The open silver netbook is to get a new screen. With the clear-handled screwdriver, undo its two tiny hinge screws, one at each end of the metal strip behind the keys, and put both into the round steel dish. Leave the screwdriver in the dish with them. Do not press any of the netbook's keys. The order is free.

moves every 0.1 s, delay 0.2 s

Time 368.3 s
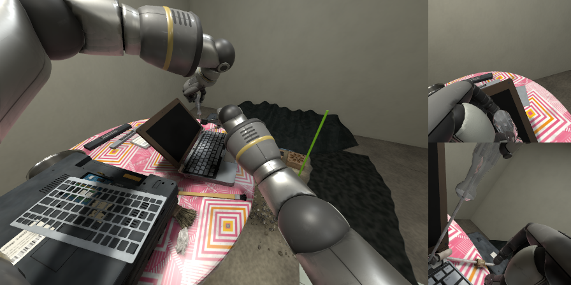C538 R503578388487590541503459591007t513525605i513553606m506537562r492534555l482533550e538559277 L483549381505591540599501487007t514475604i514449605m505462552r491464547l482465543e441497316

hold
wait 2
L499503501
L499502502500501501500
L499502502500508501500
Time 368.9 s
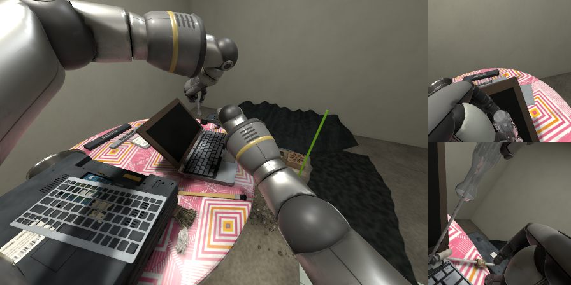C538 R503578388487590541503459591007t513525605i513553606m506537562r492534555l482533550e538559277 L483548381503592540600500491007t514475604i514449605m505462552r491464547l482465543e442498316

L499502501501515501500
L498501500501518501500
L499501500500519501500
L499501501501519501500
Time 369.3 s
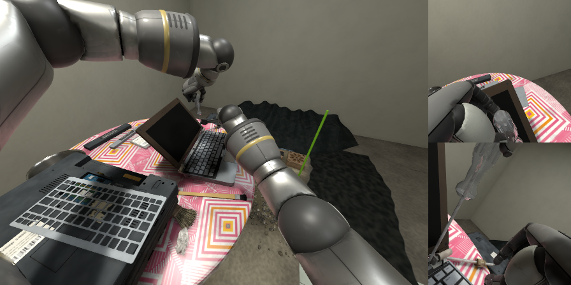C538 R503578388487590541503459591007t513525605i513553606m506537562r492534555l482533550e538559277 L482548382509591540596503471007t514475604i514449605m505462552r491464547l482465543e436497315

L499501501501518501500t500483495
L500501501501518501500t498483495i503516494
L500501501501519501500
L499501500501519501500t497483495
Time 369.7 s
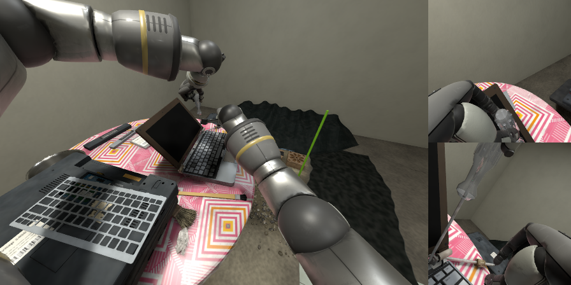C538 R503578388487590541503459591007t513525605i513553606m506537562r492534555l482533550e538559277 L482548382518591537584505446007t519475604i513449605m505462552r491464547l482465543e427497313

L499501500501518501500
L499501501500518501500
L500501502500519502500
L500501501501519502500
